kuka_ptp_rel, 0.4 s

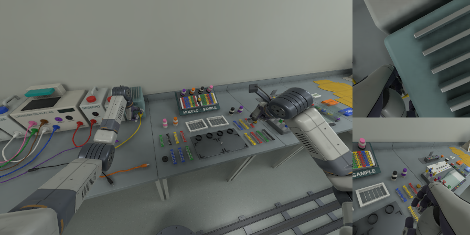R joints 34 55 -17 123 39 -101 77, 532 -342 196, 19 22 -96, 74 -67 0, 13, tips 17 28 106, 17 66 108, 6 44 74, -10 40 66, -22 39 60. L joints 54 11 -11 55 21 -99 118, 721 238 49, 36 -61 -70, 24 -67 70, 12, tips 17 -28 106, 17 -67 108, 7 -44 74, -10 -40 66, -21 -40 59. Torso joints 713. Base. Head 0 43. Camera 133 -1 580, 73 0 -68, 0 -100 0

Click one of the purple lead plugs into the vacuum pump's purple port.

R: PTP_REL {A1 -0.03, A2 0.01, A3 0.01, A4 -0.09, A5 0.01, A6 0.08, A7 -0.04}
L: PTP_REL {A1 -1.27, A2 3.28, A3 -3.82, A4 9.03, A5 2.20, A6 -6.73, A7 -6.71}
L: SET_little({little_x 0.0, little_y 1.0, little_z 1.0})
